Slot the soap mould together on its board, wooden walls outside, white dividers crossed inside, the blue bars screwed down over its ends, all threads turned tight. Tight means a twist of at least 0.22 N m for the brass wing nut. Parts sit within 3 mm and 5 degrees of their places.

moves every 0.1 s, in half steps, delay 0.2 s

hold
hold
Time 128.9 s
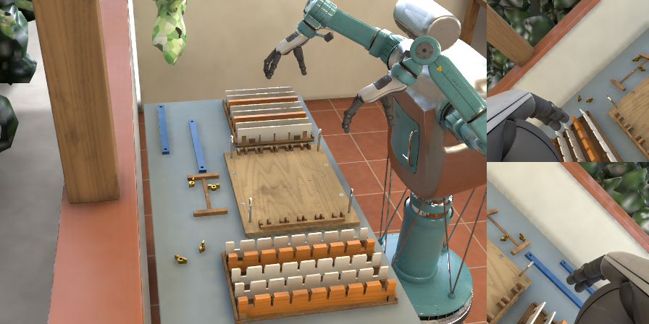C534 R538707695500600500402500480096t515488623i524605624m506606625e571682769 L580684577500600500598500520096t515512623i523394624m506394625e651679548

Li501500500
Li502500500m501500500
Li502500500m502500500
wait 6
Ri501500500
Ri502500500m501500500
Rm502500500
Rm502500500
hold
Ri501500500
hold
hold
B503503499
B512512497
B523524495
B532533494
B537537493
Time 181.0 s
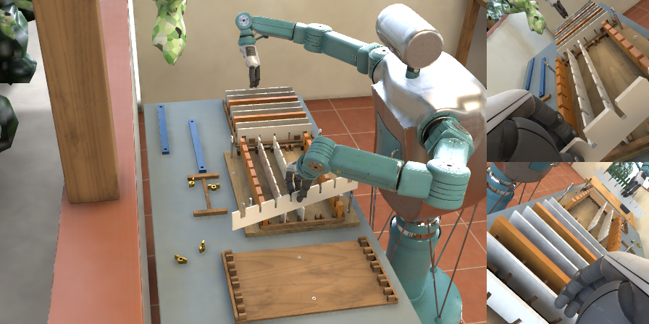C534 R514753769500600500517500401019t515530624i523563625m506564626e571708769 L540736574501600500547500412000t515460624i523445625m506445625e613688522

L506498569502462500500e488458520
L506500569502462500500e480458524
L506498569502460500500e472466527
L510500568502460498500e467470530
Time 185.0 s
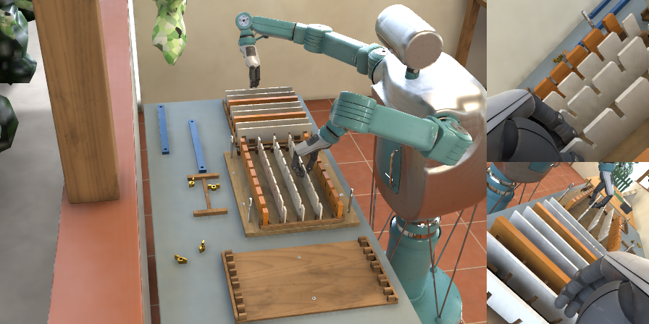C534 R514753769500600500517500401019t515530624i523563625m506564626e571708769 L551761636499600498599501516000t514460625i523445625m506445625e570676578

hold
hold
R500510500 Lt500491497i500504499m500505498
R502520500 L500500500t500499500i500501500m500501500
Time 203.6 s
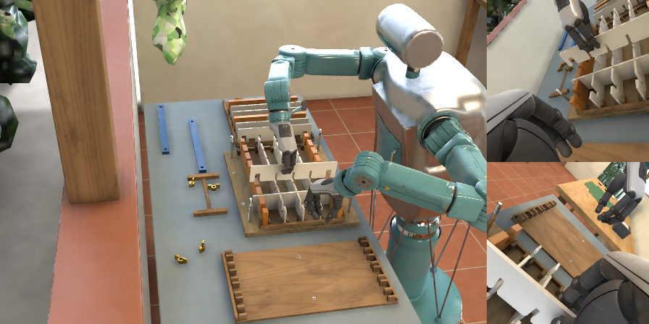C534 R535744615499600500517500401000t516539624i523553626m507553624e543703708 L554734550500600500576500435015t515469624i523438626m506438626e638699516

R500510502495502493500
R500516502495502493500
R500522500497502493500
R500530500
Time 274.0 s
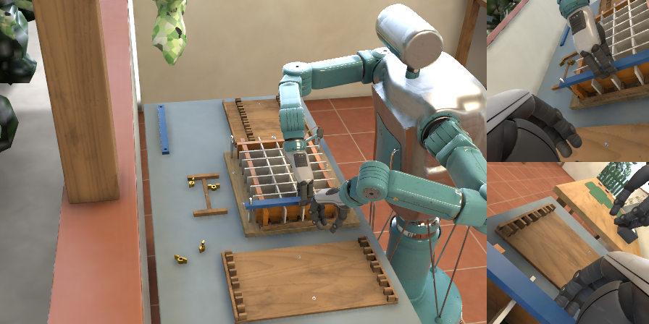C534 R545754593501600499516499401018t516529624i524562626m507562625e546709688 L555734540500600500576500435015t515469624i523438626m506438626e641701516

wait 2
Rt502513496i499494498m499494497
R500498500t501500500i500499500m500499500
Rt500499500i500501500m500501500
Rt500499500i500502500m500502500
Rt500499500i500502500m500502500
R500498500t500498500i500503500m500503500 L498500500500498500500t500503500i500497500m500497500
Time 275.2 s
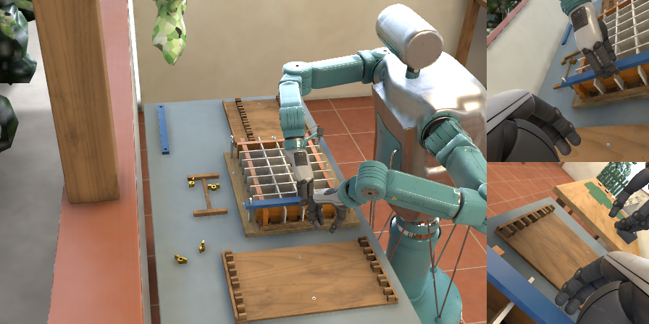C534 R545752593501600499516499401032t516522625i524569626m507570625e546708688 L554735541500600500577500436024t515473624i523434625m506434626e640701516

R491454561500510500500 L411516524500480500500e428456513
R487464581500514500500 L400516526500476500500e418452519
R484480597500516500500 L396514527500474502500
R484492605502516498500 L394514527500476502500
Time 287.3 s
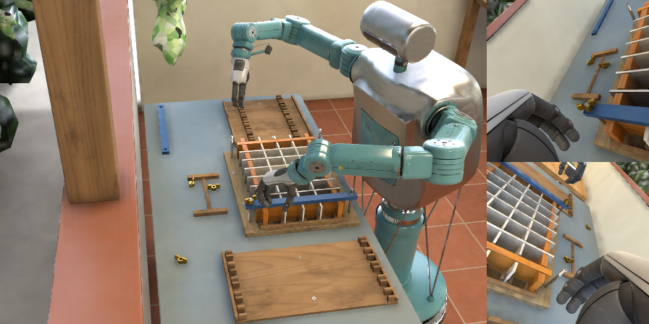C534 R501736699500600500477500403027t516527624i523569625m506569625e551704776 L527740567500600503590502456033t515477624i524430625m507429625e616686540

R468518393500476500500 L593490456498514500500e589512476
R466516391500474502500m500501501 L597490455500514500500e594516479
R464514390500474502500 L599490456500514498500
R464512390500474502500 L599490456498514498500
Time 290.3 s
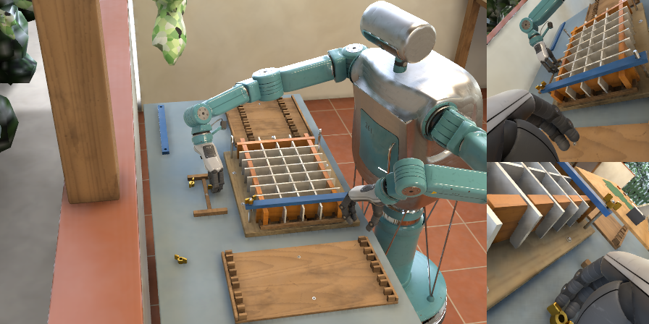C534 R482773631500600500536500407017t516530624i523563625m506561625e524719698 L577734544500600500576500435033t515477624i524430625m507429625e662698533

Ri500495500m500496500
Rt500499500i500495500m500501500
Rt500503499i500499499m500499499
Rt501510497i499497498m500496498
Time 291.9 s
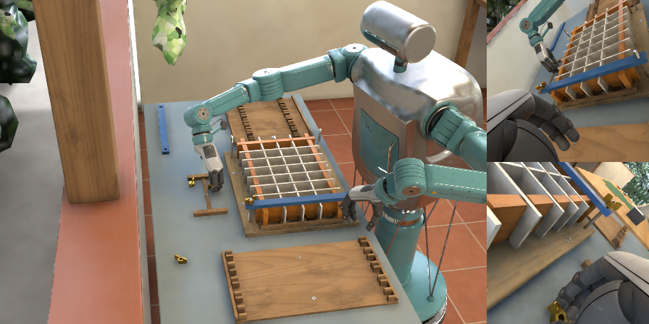C534 R482773631500600500536500407008t515534624i524558625m506557625e524719697 L576734544500600500576500435033t515477624i524430625m507429625e662698533

R500496500t501514495
R500488500
R502468500i498492497
R507446497t501515495m500493497e492470517
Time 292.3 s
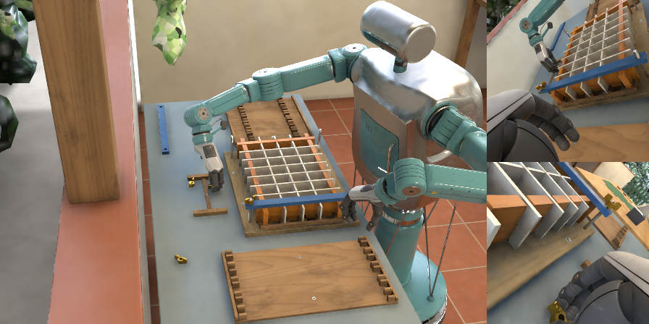C534 R482772631500600500536500407008t515534624i524558625m506557625e524719697 L576734544500600500576500435033t515477624i524430625m507429625e662698533

R518428494e490462529
R535422489500502500500e490464539
R555424483498504498500e490470545
R572428477498506498500
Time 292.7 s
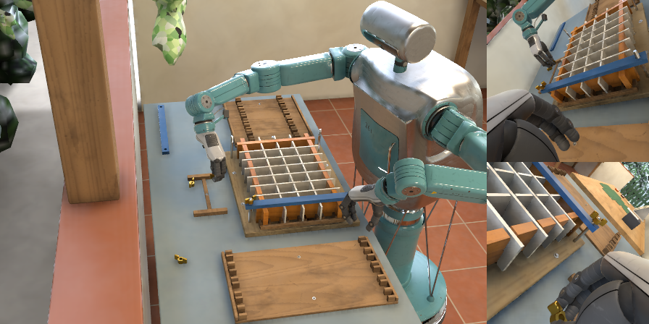C534 R485760630499600500536500407008t515534624i523558625m506557625e522713701 L577735544500600500576500435033t515477624i524430625m507429625e662698533

R582436472498506498500 L495500503t500504500i500496500m500496500
R586442471498506500500 L484500509
R590456472498506500500 L465504521t500503500
R594472471498506498500 L445508535e453476498
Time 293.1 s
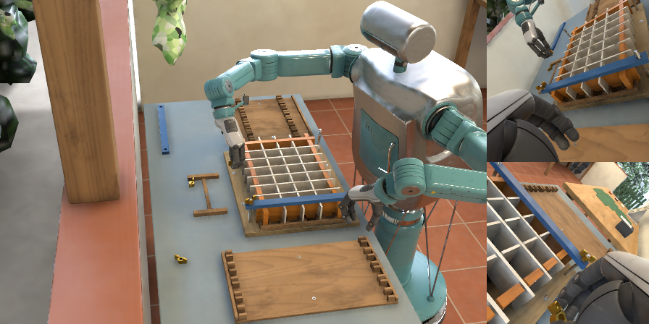C534 R502744624500600499531499405008t515534624i523558625m507557625e521706711 L575734545500600500576500435038t515480624i524427625m507426625e661698533

R599486468 L427508546e437470497
R602494464498504498500 L415508552e422470500
R604500465498506498500 L411510555e413470506
R603500467498506500500 L406510558500500502500e408474511
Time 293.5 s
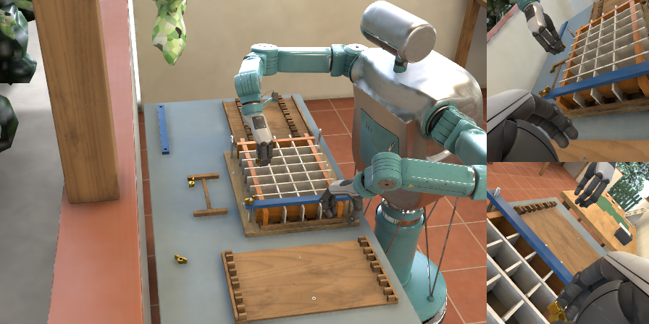C534 R523740618500600499528499404008t515534624i523558625m507557625e521703711 L561736554501600500576500435040t515481624i524426625m507425625e648692532

R603500467498506500500 L406510558e406478517
R606500465500506498500 L408508558e405482523
R606498465498506498500 L408506556e405484531
R603500467498506500500 L408506556
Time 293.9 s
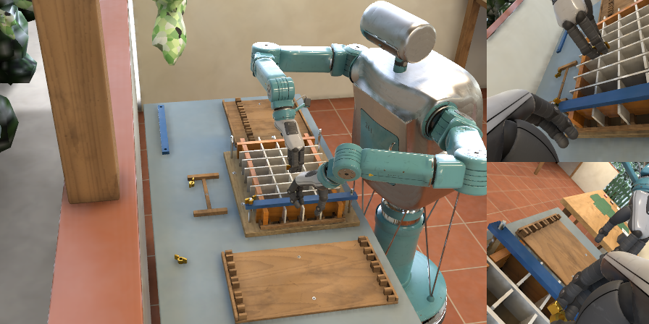C534 R545740610500600498523498403008t515534624i523558625m507557625e522699704 L541738566501600500576500435040t515481624i524426625m507425625e627687536

R603500467498506500500 L406506558
R603504467498506500500e525476432 L406506558
R595506469 L411508555
R579512474498504498500 L422510549
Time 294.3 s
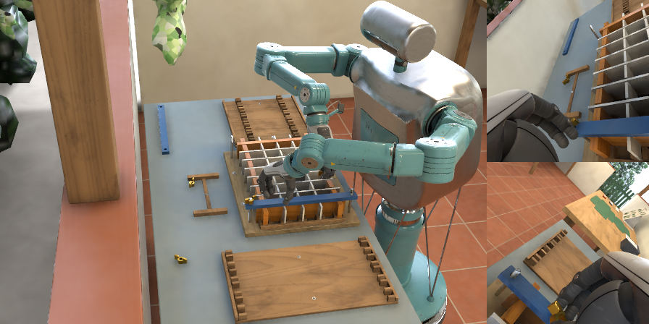C534 R567740603500600497519497402008t515534624i523558625m507557625e526694691 L522739578501600500576499435040t515481624i524426625m507425625e607686545

R555516481 L439512538
R531516490500502500500 L456512525
R513510497 L474508515e477502522
hold
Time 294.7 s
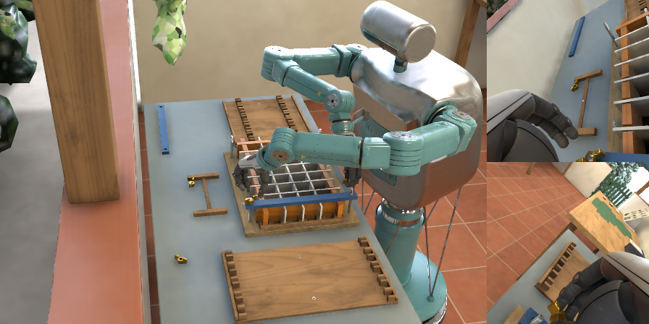C534 R579743599501600497517497402008t515534624i523558625m507557625e529693683 L509741586501600500576500435040t515481624i524426625m507425625e596689553

L498500500
hold
hold
R503504503498500500500
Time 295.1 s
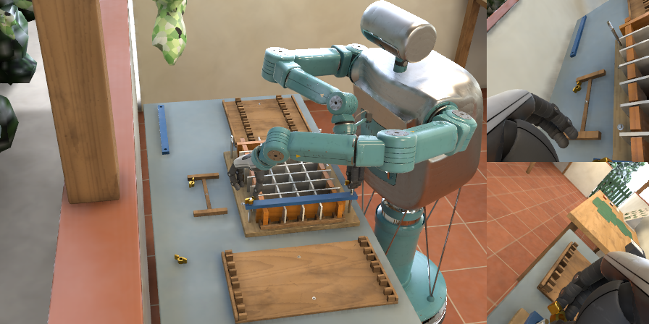C534 R580744599500600497517497402008t515534624i523558625m507557625e530694681 L507742587500600500576500435040t515481624i524426625m507425625e593689556

R507510506496500499500
R507512506
R505510503498500500500
R502508498
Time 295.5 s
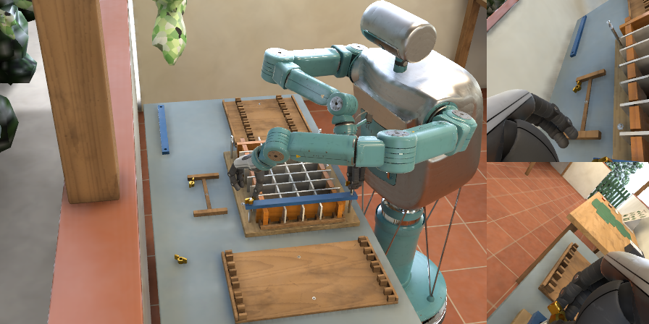C534 R581745600501600495517495402008t515534624i523558625m507557625e529695682 L507742587500600500576500435040t515481624i524426625m507425625e593689556

R500508498
R498506498
R498506498
hold
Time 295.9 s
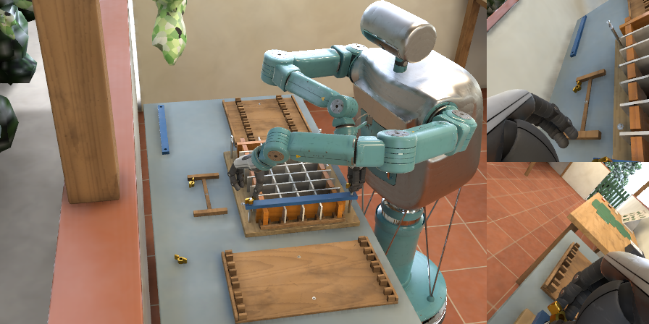C534 R581747599501600495517494402008t515534624i523558625m507557625e529696682 L507742587500600500576500435040t515481624i524426625m507425625e593689555

R500504500
hold
hold
hold
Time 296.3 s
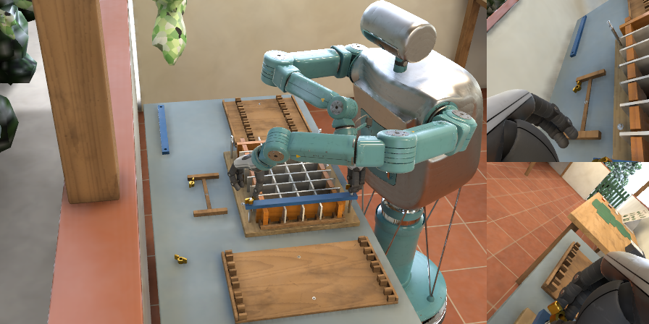C534 R581748599501600494517494402008t515534624i523558625m507557625e529697682 L507742587500600500576500435040t515481624i524426625m507425625e593689556

R500506500t500514495m499492496
R500510500
R500512500
R500512500t500511496i499494498m500494497
Rt500504499i500498499m500498499
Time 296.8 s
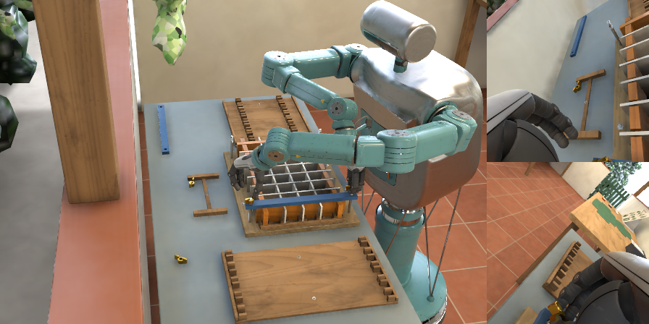C534 R581749599501600494517494402008t515534624i523558625m506557625e529698682 L507742587500600500576500435040t515481624i524426625m507425625e593689555

Rt500499500i500501500m500501500
R498498500t500499500i500502500m500502500 L500508500
Rt500498500i500502500m500502500 L500516500
R498498498502500500500t500498500i500502500m500502500 L500524500
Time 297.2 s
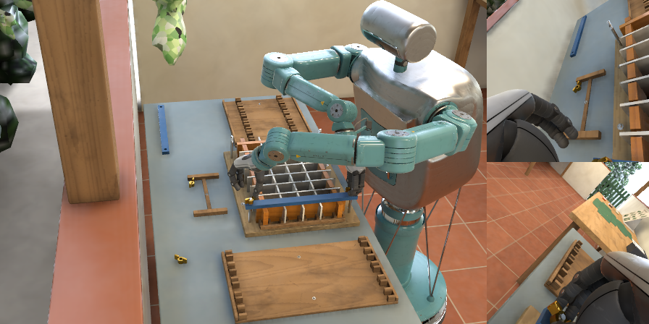C534 R581750599501600494517494402010t515533624i524559625m506557625e529699682 L507742587500600500576500435040t515481624i524426625m507425625e593689555

R500496498504500501500t500495500i500505500m500507500 L500528500
R500496498508500502500t500490500i500511500m500513500 L500528498
R502498498508500502500t500489500i500512500m500513500 L498522498
R516500491506500501500e512486480 L486512497
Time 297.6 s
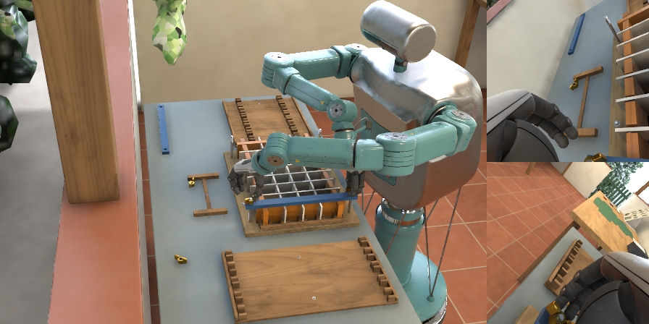C534 R581750599500600496517496402016t515530624i524562625m506561625e530698681 L507747587500600500576500435040t515481624i524426625m507425625e593691555

R530502484 L472504498
R532502474 L466500507
R525500467 L467498520
R510500461 L477500532
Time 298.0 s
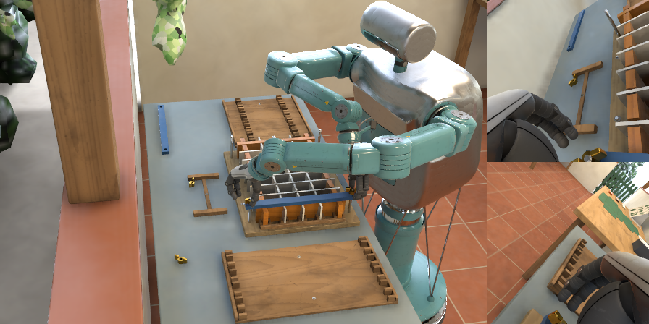C534 R584750598500600500517500401039t515520624i524574625m506574625e532695677 L504750586500600500576500435040t515481624i524426625m507425625e590694557

R492500460 L489500541
R474500468t500503500 L508500540t501496500e502484500
R463500480t499504500 L525500534t503495500e515472487
R459500500t498505500 L537500520t505495500
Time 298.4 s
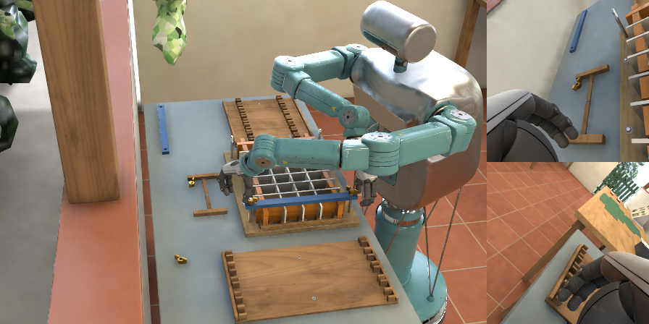C534 R586750589500600501517501401043t516516624i524574625m506574625e537697670 L499750593500600500576500435043t512484624i524426625m507425625e586694562

R460500516 L542502505t506498500
R471502533500500500500t496501500 L536504483
R487504540t496498500 L527502469t504503501
R508504540t496495500 L511500459t502505501
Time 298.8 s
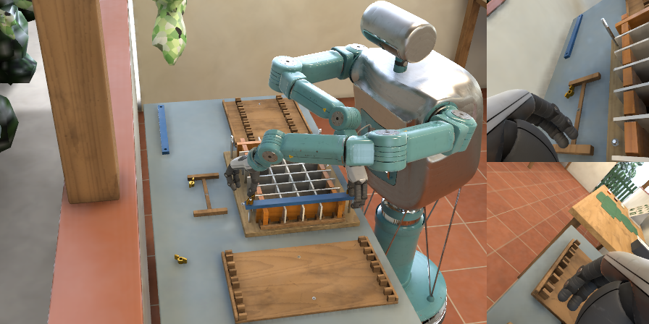C534 R580750589500600500517500401036t518523624i524574625m506574625e534697673 L505749596500600500576500435036t514476624i524426625m507425625e590691559

R524502534t498494500e493490513 L494500460t500505501
R535500520t500494500e505488495 L476502468t498505501
R540500502t502495500 L463500480t497504500
R538500484t503497501 L459500500t495503500
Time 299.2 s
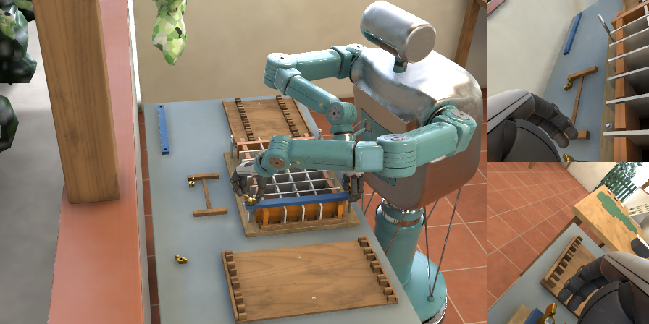C534 R580750596500600500517500401037t512522624i524574625m506574625e531697678 L508750589500600500576500435038t520478624i524426625m507425625e593692554

R529500467t505499501 L464500515t495501499
R511500459t505501501 L475500531t495498499
R492500460t505504500 L487500540t496495499
R476500468t503507500 L505500542t498493500
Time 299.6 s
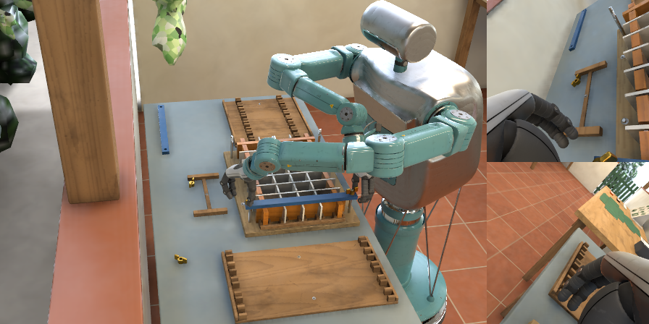C534 R587750594500600500517500401045t512514625i524574625m506574625e535696673 L501750588500600500576500435046t517486625i524426625m507425625e587695561

R463500480t501508499 L523500536t501492500e513476488
R457500499t498508499 L536500522t504493500
R459500518t496506499 L543500507t507496500
R471502533t494502500 L539504488t508500500
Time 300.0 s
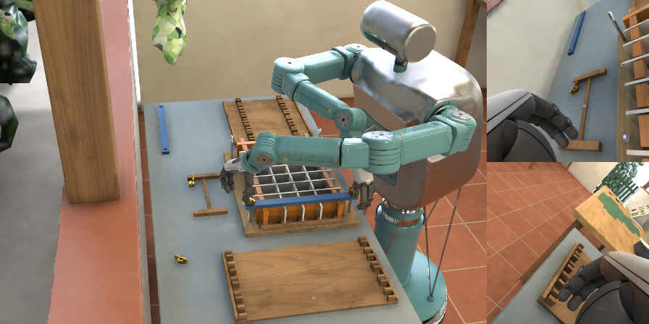C534 R584750587500600500517500401042t520517625i524574625m506574625e536697670 L501750595500600500576500435041t508482624i524426625m507425625e587693562

R487504540t494498500e478494534 L531504472t507503501
R508504540t495495500e484490525 L514504462t505505501
R524502534t497493501 L497502458t502506501
R537500518t499493501 L479502465t499506501
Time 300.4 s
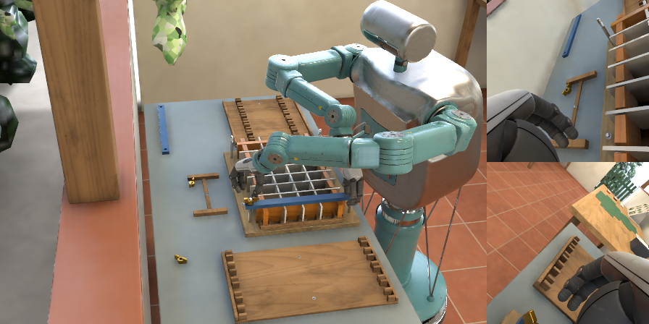C534 R578750593500600500517500401033t515526623i524574625m506574625e532697677 L508750593500600500576500435034t517475623i524426625m507425625e593691556

R541500500t501494501 L466500478t497506501
R538500484t503496501 L462500498t495504500
R527500469t505498500 L462500514t494501500
R511500459t506501500 L471500529t494498499e472500535
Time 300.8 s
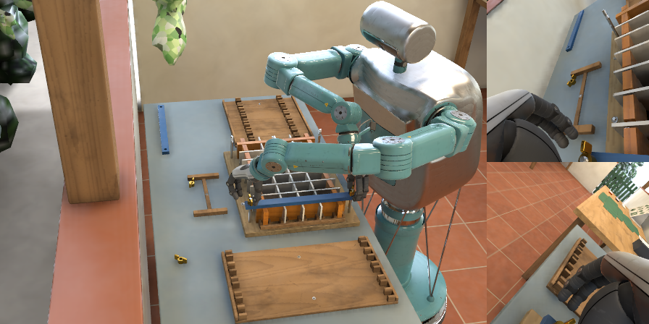C534 R584750597500600500517500401041t510518624i524574625m506574625e532696676 L505750587500600500576500435041t520482625i524426625m507425625e591694556

R492500460t505504500 L486500538t496495499
R474500470t503507500 L505500542t498494499
R461500482t501508500 L521500537t501493500
R457500499t498508499 L534500524t504494500
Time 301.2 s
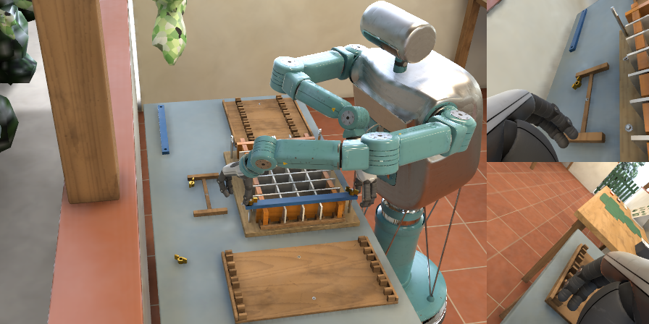C534 R587750590500600501517501401046t516512625i524574625m506574625e536697670 L499750591500600500576500435046t513486624i524426625m507425625e586695563

R459502518t495506499 L543500511t508496501
R471502533 L540502492t508499501
R487504542t494498500e478492534 L532504474t507503501e529490471
R508504540t495495501 L516504463t504505501e521498480
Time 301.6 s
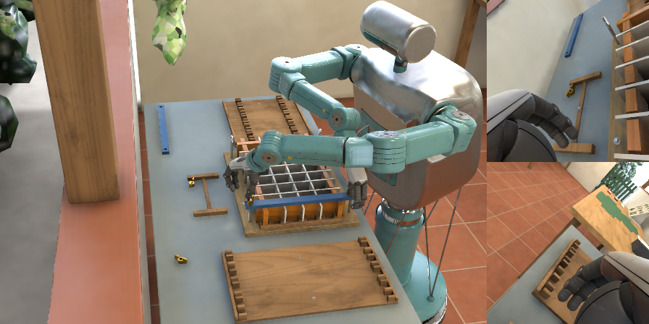C534 R580750589500600500517500401035t520524624i524574625m506574625e534698673 L505750596499600500576500435035t511476624i524426625m507425625e589692559

R526502532t497493501 L500502459t502506500
R537500516t499493501 L483502466t500506500
R541500499t502494500 L469502475t498506500
R536500483t503496500 L463500492t496504500
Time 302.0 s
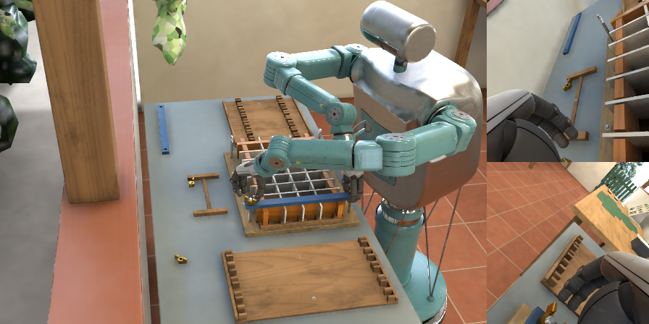C534 R580751597500600500517500401036t512523624i524574625m506574625e531696678 L508750590500600500576500435037t519477624i524426625m507425625e593691555

R524500472t505499500 L466500507t494502500
R513498470t505502500 L474500519t494499500
R500498471t505504500 L482500525t495496500
R493500476t504506500 L491498525t496493500
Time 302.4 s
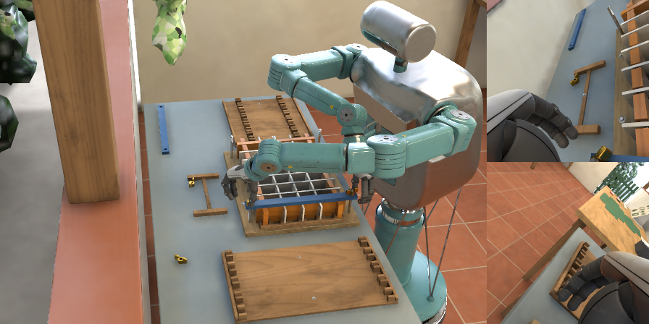C534 R587751594500600500517500401045t512514624i524574625m506574625e535697673 L502751587500600500576500435046t518486625i524426625m507425625e588695560

R488500481t502508500 L497500524t498490499
R486500487t500511500 L502500521t500488499
R486500491t498513499 L503500517t503485499
Rt496514499 L501498515t506483499
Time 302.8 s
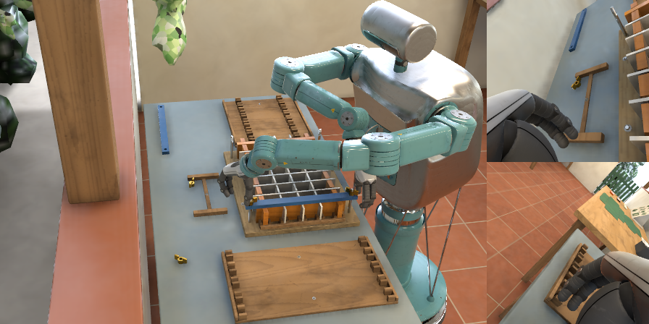C534 R587751590500600501517501401048t519511625i524574625m506574625e536697670 L500751591500600500576500435050t511490625i524426625m507425625e586696562

Rt495515499 Lt508482499
Rt493515498 Lt510481499
Rt492516498 Lt511479498
Rt492516497 Lt512479498
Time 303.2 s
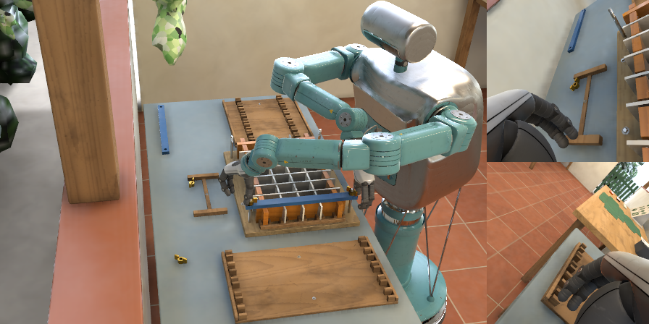C534 R586751589500600501517501401045t521514625i524574625m506574625e536697670 L500751592500600499576500435048t508489624i524426625m507425625e586695562

Rt491516497 Lt512479497
R493498496t491517497 L497496514t513478497
R491492496t490516497 L497494514t513477496
R491486496t490516497 L499488516t513477496
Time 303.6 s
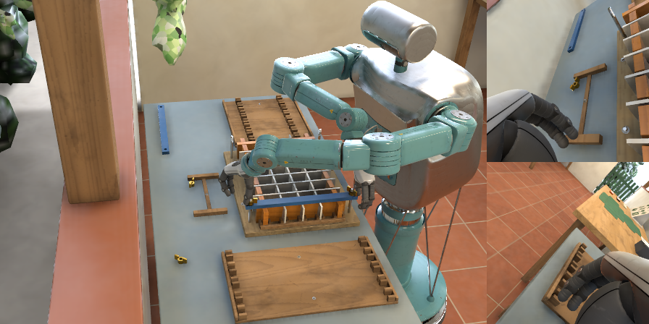C534 R586751589500600501517501401042t519517625i524574625m506574625e536697670 L500751591500600499576500435046t510486624i524426625m507425625e586695562

R491482496t490515497 L498480518t513476496
R488478498t489510497 L498472518t514477495e499480506
R493476505500500500500t499495500 L503468517t514478495e501474504
R486474516500504500500t505490502i500499500 L516462510
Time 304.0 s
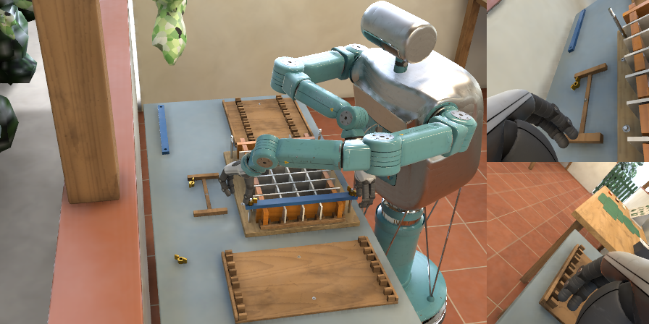C534 R585748588500600500516500401027t510532622i524574625m506574625e536696671 L500749590500600499576500435041t512482624i524426625m507425625e587694562

R469474528500508500500t506489502 L537466489t506494499
R450478543500514500500e471480551 L555472463t494513503
R433486557500520500500t502497501e463484570 L574480450t491517504
R422494569500524500500e460490583 L587484445
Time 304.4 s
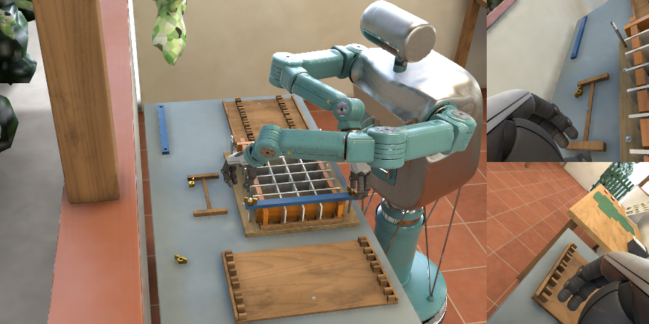C534 R581744592500600500513500401035t513524624i524573625m506574625e534694674 L503743591500600500576500435022t525463620i524426625m507425625e590689559

R417500572500524500500e462498590 L592488442t496507501
R415502572502524500500e468498593 L595492438
R415502574502526500500e477498591 L595492438
R415500574502526500500 L595494438
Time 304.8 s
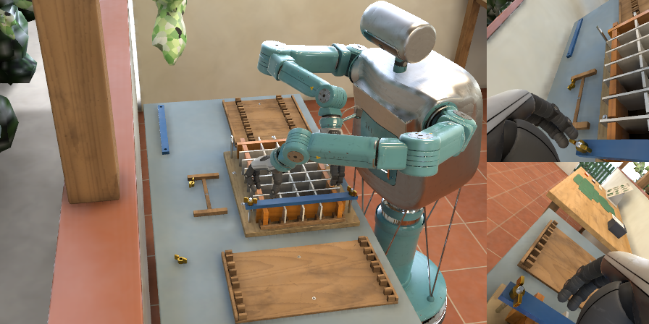C534 R566742605500600499498499400038t515521624i524573625m506574625e526692691 L521739580499600500576500435039t516479624i524426625m507425625e607685546

R415500574502524500500 L595494438
R415500574502524500500 L595492438
R415500572500524500500 L597492439e598514480
R415500572500526500500 L595492438
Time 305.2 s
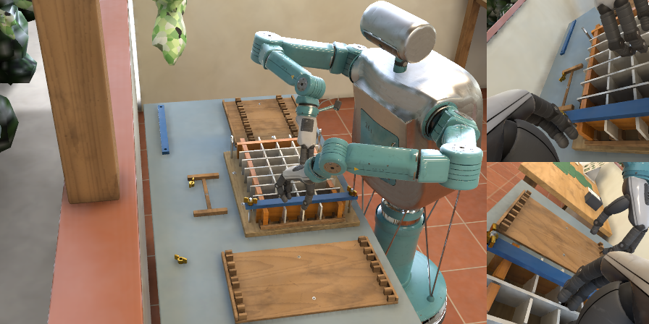C534 R546742623500600500477500403038t515521625i524573625m506574625e522693716 L543737565499600500576501435040t515481624i524426625m507425625e633688534

R415500574502526500500e511504582 L595492438
R415500574502524500500e516502579 L591492439
R415500572502524500500e519502574 L583492444
R415500574502526500500 L569494455
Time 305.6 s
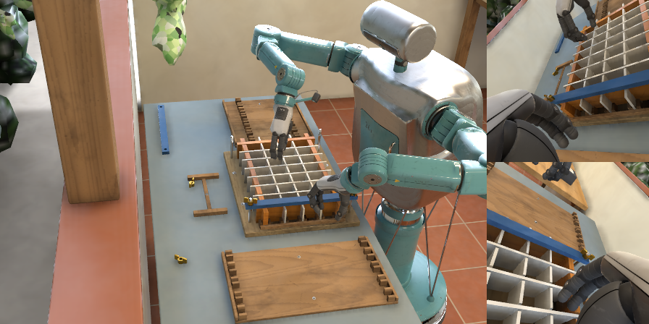C534 R530742636500600500462500408038t515521625i524573625m506574625e523694731 L561736554499600500576501435040t515481624i524426625m507425625e648692532

R415500574500526500500 L547496469
R415502574500526500500 L526498481
R415502574500524500500
R415500572502524500500 L502500498
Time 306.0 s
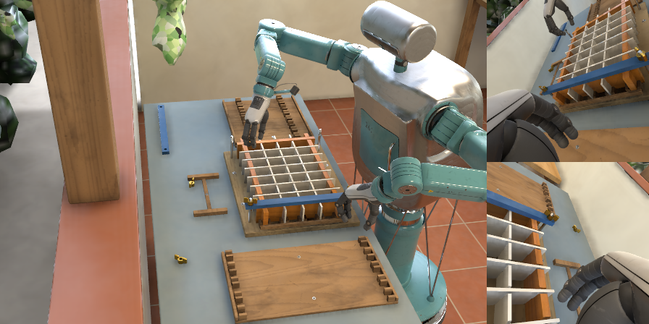C534 R510742654500600500443500418038t515521625i524573625m506574625e529697749 L576734544499600500576501435040t515481624i524426625m507425625e662698533

R413500572502526500500e519500535
R415500574502526502500
R415498574500526502500
R415500574500524500500
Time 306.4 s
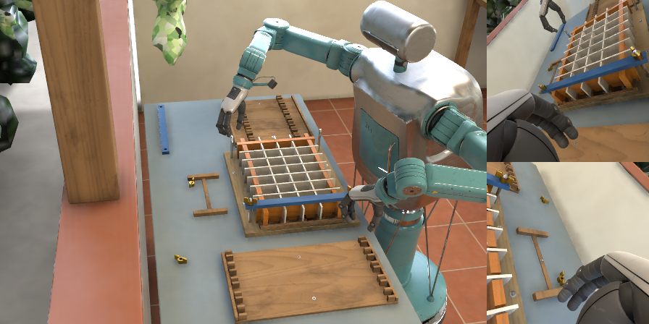C534 R494742667501600500431501428038t515521625i524573625m506574625e532698755 L577734544500600500576500435040t515481624i524426625m507425625e662698533

R415500572500524500500
R415500574502526500500
R415500574502526502500
R415500572500526502500e497498495
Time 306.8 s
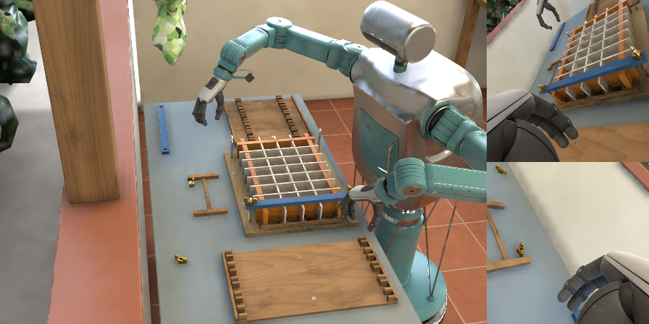C534 R475742683501600500419500441038t515521625i524573625m506574625e534699759 L576734544500600500576500435040t515481624i524426625m507425625e662698533

R415502572500526502500e492494488
R418510570502524502500
R420522567502524500500
R425538564500524500500
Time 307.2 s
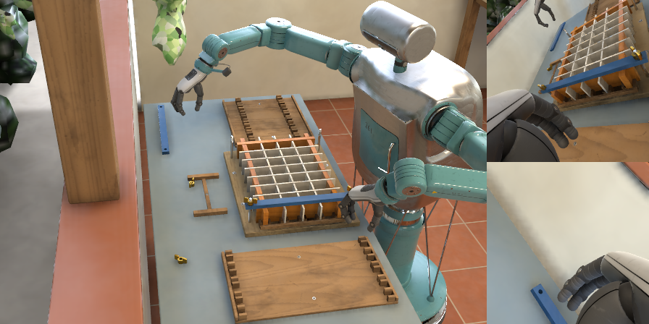C534 R457742699501600499409500458038t515521625i524573625m506574625e533699757 L576734544500600500576500435040t515481624i524426625m507425625e662698533

R430554559500524502500
R440564551502522502500
R452568541502518502500
R468560526502512502500
